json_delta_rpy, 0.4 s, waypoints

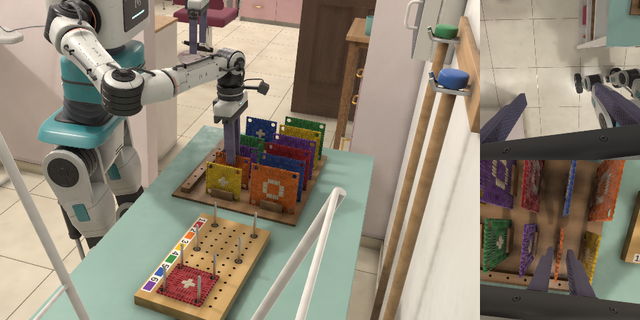R 477 -217 103, 9 -2 -100, -17 -99 0, 24. L 241 350 222, 0 0 -100, 0 -100 0, 128. Base. Camera 668 -1453 775, -12 87 -48, 98 17 6

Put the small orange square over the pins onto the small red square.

{"right": {"position": {"x": -0.1, "y": 0.0, "z": -10.9}, "rotation": {"roll": -0.2, "pitch": 0.0, "yaw": 0.4}, "grip": 0.00}}
